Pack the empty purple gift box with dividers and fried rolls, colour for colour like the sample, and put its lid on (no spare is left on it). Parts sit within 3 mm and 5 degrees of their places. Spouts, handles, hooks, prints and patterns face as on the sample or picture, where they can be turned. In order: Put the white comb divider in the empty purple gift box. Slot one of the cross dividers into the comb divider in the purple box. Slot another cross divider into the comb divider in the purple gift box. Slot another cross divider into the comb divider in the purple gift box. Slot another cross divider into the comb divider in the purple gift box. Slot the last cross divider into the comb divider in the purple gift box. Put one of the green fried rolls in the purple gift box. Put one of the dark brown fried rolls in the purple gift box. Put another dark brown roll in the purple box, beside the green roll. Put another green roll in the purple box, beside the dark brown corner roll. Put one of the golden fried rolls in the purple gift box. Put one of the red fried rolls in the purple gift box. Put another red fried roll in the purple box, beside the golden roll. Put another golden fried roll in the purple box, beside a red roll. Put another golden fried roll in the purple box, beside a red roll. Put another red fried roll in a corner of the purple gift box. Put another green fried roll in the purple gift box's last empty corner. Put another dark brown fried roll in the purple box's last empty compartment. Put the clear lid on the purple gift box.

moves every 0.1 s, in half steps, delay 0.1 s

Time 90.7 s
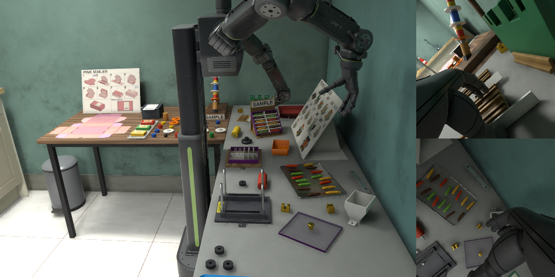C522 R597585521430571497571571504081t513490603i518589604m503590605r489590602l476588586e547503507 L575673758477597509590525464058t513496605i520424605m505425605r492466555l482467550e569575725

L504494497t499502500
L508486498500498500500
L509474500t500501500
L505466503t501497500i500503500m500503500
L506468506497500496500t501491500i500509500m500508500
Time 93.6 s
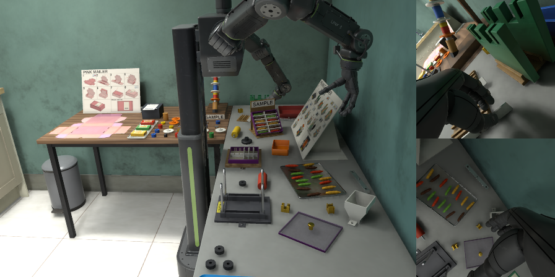C522 R598585521430571497571571504081t513490603i518589604m503590605r489590602l476588586e547503507 L583671765494600502593506465012t512473605i520448605m505448605r492466556l482467551e568572729

L501518498t500495500i500504500m500505500
Lt500495500m500505500
Lt500495500i500504500m500505500
Lt500495500i500504500m500505500
Lt500495500i500504500m500505500
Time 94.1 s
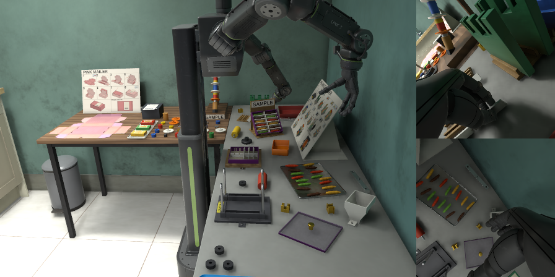C522 R598585521429571497571571504081t513490603i518589604m503590605r489590602l476588586e547503507 L584674765495600502593506465001t513468605i520453605m505454606r492466556l482467551e568575726

Lt500500499i500505500m500500499
Lt501491497i499503499m499504498r500500499l501500499
Lt502478490i498508496m499510494r500500497l501500498
Lt504468483i497512493m498516491
L498494499t505467481i497515492m498517490l500500498
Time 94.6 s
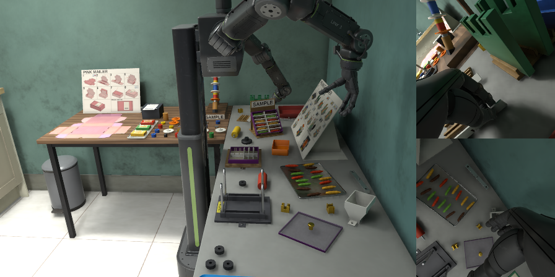C522 R598585521429571497571571504081t513490603i518589604m503590605r489590602l476588586e547503507 L584674765495600502593506465000t513466604i520455605m506456606r492466554l482467549e568575726

L498478499i496514493r500500498l500500498
L496456500r500500498
L482426495500498500500i500516492r500500498l501500498
L462406486t504469482r500500498
L433410472498496499500
